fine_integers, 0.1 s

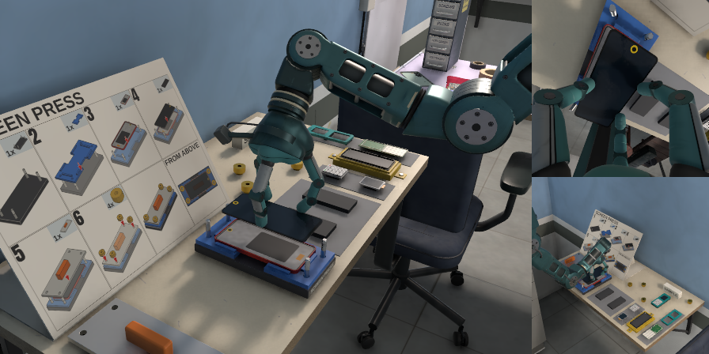R 541 45 930, 0 2 -100, -21 -98 -2, 68, tips 0 -51 153, 32 19 152, -33 19 152. Base. Camera 332 745 1392, 27 -83 -49, -94 -33 3
54070,4467,93042,-31063,3243,26,6810,0,-5113,15270,3243,1872,15165,-3332,1924,15196,0,0,0

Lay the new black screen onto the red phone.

54492,5854,92716,-31010,3236,-38,5345,0,-3870,15140,2608,1483,15003,-2569,1469,15003,8,0,0
